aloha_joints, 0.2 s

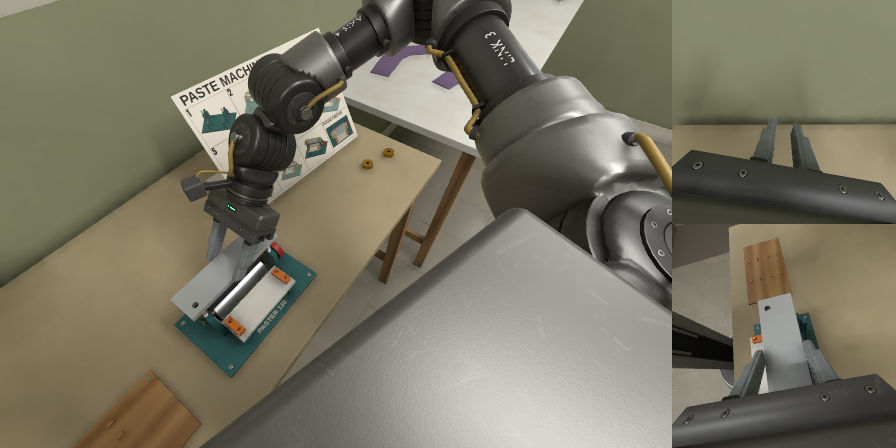R joints 104 29 -117 120 -29 13 -105, 408 -35 950, -19 61 -77, 95 30 0, 53. L joints 109 65 -123 117 -34 -42 -51, 616 422 990, 81 7 -58, 9 -100 0, 21. Torso joints 707. Base. Camera 109 -43 1393, 47 -34 -81, -59 -80 0
[1.908, 1.140, -2.139, 2.048, -0.597, -0.729, -0.883, 0.19, 1.814, 0.513, -2.033, 2.101, -0.510, 0.222, -1.826, 0.49, 0.707, 0.000, 0.000, 0.000]

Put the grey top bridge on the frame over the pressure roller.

[1.908, 1.140, -2.139, 2.049, -0.597, -0.729, -0.883, 0.19, 1.811, 0.514, -2.034, 2.099, -0.508, 0.221, -1.830, 0.40, 0.707, 0.000, 0.000, 0.000]
